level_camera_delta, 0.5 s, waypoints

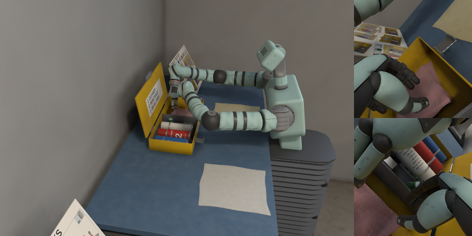R 8 859 1670, 3 99 10, -17 11 -98, 24, tips 13 21 104, 18 57 105, 3 57 105. L 92 859 1650, 1 99 10, -17 11 -98, 25, tips 13 -21 104, 18 -58 105, 3 -58 105. Base. Camera 946, 1 49 87, 100 -2 0

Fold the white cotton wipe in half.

R500488498499500500501t500499500i500500500m500500500 L500488498501500499500t500500500i500500500m500500500 B501499500
